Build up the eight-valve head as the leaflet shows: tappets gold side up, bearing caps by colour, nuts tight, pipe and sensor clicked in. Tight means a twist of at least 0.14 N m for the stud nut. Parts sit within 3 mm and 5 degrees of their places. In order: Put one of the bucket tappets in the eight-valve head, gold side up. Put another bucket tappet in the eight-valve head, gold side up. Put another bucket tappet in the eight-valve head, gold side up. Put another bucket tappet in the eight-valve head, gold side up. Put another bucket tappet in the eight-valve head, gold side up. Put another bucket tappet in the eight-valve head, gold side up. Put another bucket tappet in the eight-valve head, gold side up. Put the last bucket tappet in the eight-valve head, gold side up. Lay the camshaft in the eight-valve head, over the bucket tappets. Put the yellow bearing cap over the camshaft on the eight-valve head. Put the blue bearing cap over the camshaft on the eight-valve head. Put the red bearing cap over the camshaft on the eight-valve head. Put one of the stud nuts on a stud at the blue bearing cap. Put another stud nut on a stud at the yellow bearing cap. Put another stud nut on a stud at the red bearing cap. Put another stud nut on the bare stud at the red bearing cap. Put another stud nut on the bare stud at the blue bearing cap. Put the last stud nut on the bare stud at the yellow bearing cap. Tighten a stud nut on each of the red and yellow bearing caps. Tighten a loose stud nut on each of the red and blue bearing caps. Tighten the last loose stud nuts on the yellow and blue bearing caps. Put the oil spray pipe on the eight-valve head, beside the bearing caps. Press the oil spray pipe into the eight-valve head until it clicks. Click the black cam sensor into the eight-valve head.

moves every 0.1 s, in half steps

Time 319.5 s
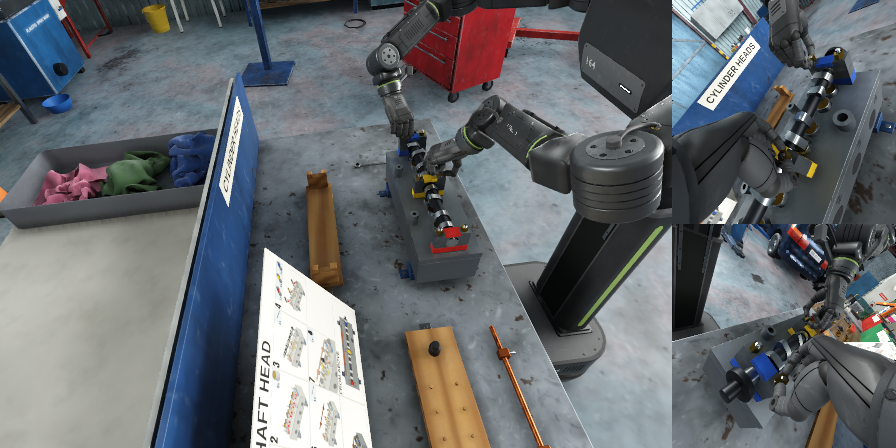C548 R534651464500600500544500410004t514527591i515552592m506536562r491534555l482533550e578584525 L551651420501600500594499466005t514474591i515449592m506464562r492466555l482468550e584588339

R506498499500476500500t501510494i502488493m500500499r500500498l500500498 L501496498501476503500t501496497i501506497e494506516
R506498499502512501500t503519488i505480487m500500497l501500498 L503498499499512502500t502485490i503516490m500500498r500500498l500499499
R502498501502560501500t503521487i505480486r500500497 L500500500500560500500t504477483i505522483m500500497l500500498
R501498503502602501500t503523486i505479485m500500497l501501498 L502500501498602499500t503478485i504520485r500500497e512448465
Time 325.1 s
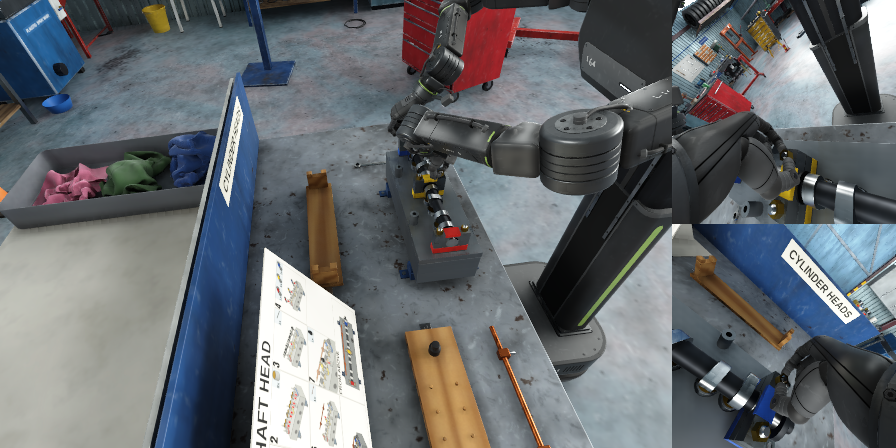C548 R535651465500600500400500497004t514527590i515550592m505538554r492534548l482534543e586587534 L551651421500600500431500428004t516473590i515450592m506463554r491466548l482467544e578586352

R501498498500406500500t499498500i500503500 L501498498500408500500t500503500i500498500r501500500
R502498497500372500500t500497500i500503500e525454534 L501498498500372500500t500503500i500497500
R502496497497364501500t500496500i500504500 L502496497502364501500t500503500i500497500
R499494497495384504500t500498500m500499501r500500501l500499501e493442500 L504494498504382501500t499501500i499496500m500500504r500500502l500500502e512412467
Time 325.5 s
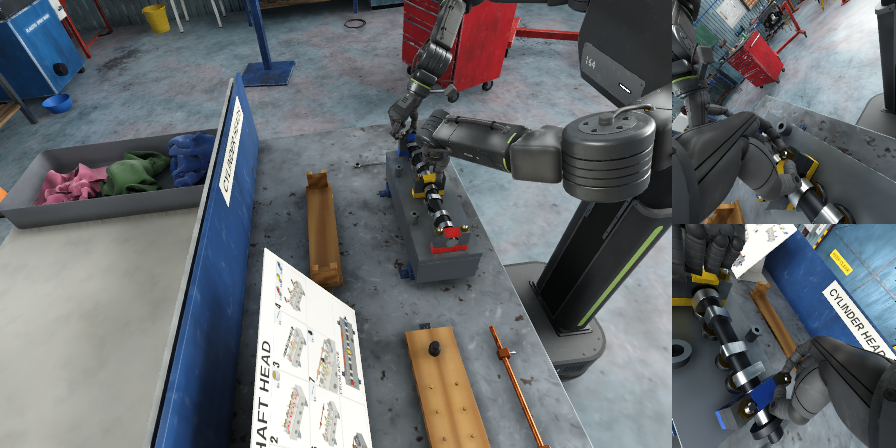C548 R536652465503600502418503442009t514524590i515554592m505538554r492533548l482534543e589581538 L551652421499600497482497402009t516477590i515447592m506463554r492466548l482467544e581580341

R494492498494406506500i500502500 L504494501506404499500m500500505r499501505l500500503
R493492500496422507500m500499503r500500502l500499502 L504496498506420499500t499500500m500500505l500499504e493404522
R494494498498428503500i499500499m500500505r500500504l501499502 L507498500504428498500m500500505l501500504e501458503
R498496499499414502500t501500500m500500505l500500504 L512498501504416498500t499500500r500500502
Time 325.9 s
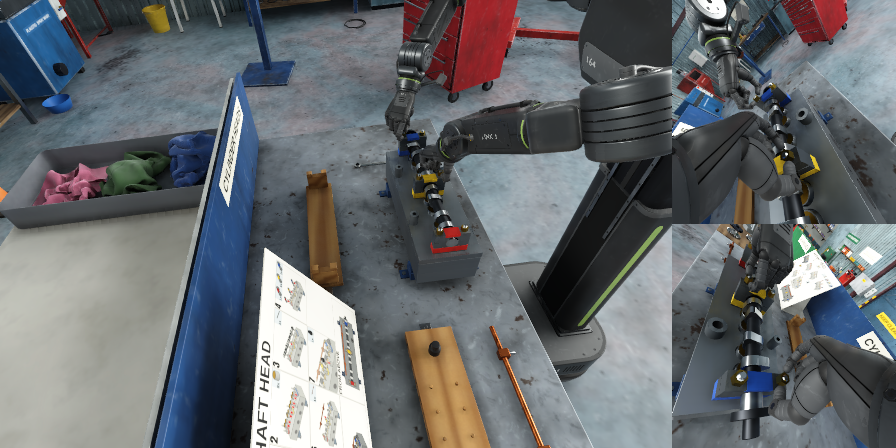C548 R534652465500600501455501411010t513523590i515556592m505536557r492533551l482533545e587576537 L551652421500600499531499405010t515477590i514444592m506464560r491467553l482467548e581566342

R502498494497394501500i499500500m500500505l500500503 L507498500503396499500r500500502
R504496491497374501500t501505500i500495500r499501503l500500504 L498496496502372504500t500495500i501505500r500500502l500500501
R507496490496358499500m500500502 L490492493503356507500l500500501
R506494492496372499500i501495500 L492490494503370507500i500505500
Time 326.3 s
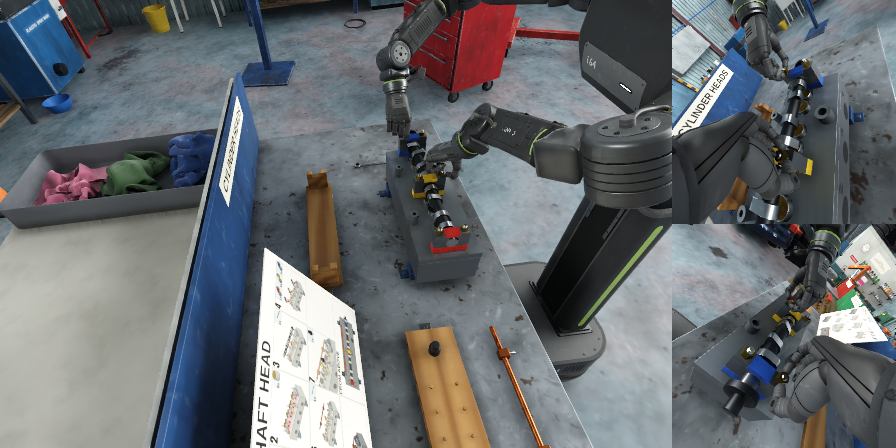C548 R534652464500600502517502402005t515526590i515553592m505536562r492534555l482533550e582583530 L552652421502600499581497441005t515474590i515448592m506464562r492467555l482467550e584581338

R506496494496410499500i500499500r500500501 L495492497503406507500i500501500
R504496498t500502498i501495497l500500499 Lt500503500
R506498499500486500500t501513493i503486491m500500498r500500498l500500498 L503498499501484503500t501492495i502510494m500500499r500499499l500500499
R503498499500526500500t503522486i505479484m500500497l501500498e507494512 L503498499499526502500t502481489i504519487m500500497r500500498l500500498
